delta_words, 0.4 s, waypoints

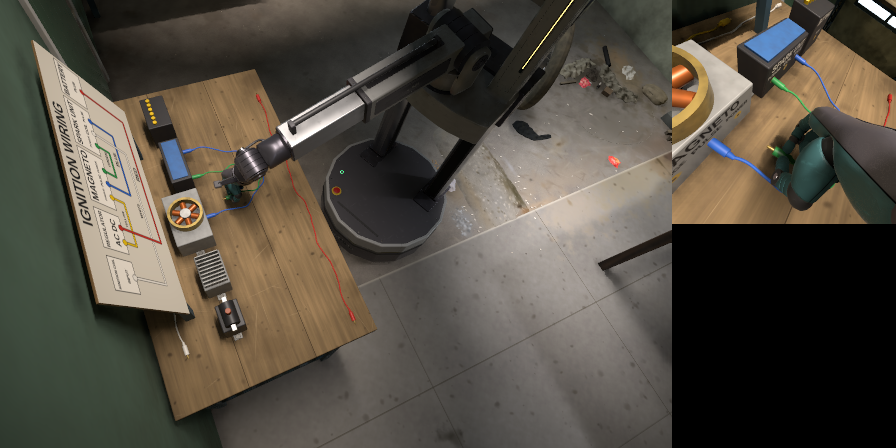R -157 1154 582, -2 93 -37, -47 32 82, 0, tips 18 38 104, 19 56 103, 7 32 70, -8 29 64, -17 31 56. Base. Camera 2019, 13 91 40, 99 -14 0

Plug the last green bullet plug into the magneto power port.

R left 16 down 13 away 5 cw 5t502519485i503486490m500500500r500500499l500500501
